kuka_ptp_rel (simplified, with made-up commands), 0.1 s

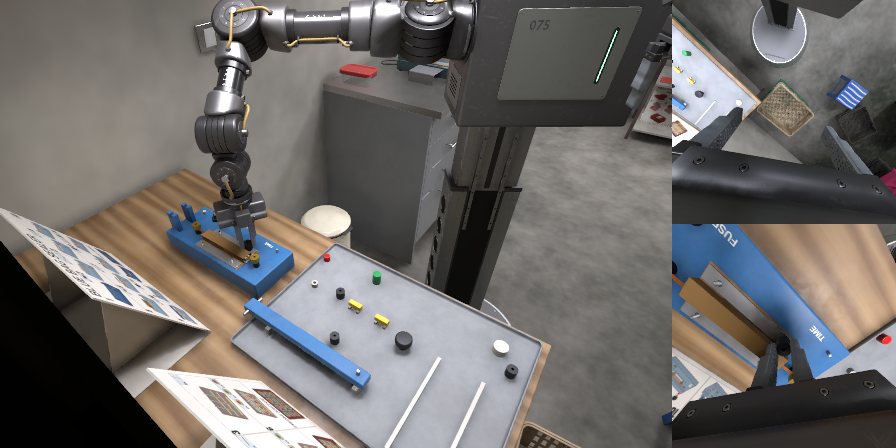R joints 65 97 -104 99 -50 -3 65, 233 -661 88, 1 0 -100, -43 90 -1, 18. L joints 137 21 -88 139 -64 41 -140, 296 112 466, 0 0 -100, 0 100 0, 110. Torso joints 887. Camera 922 -393 714, -77 -5 -64, -5 100 -2

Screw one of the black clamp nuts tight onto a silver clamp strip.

R: PTP_REL {A1 0.11, A2 0.29, A3 -0.35, A4 0.10, A5 0.77, A6 0.16, A7 6.96}
R: GRIP(0.0)
